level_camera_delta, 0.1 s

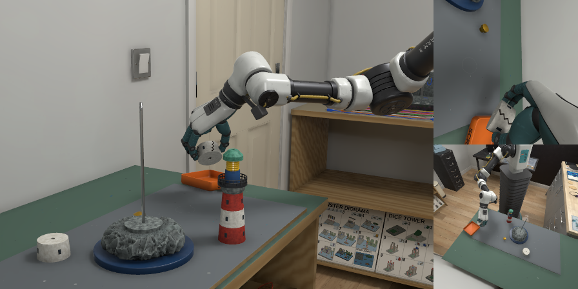R -18 299 1242, -1 86 51, -96 14 -25, 49, tips 15 14 124, 24 79 125, 6 77 125, -10 43 56, -22 41 51. Base. Camera 1268, 0 22 97, 100 -1 0

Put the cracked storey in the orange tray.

R512517552520524507486t502523496i499488498m500489497r500500500l500500500 B500500500
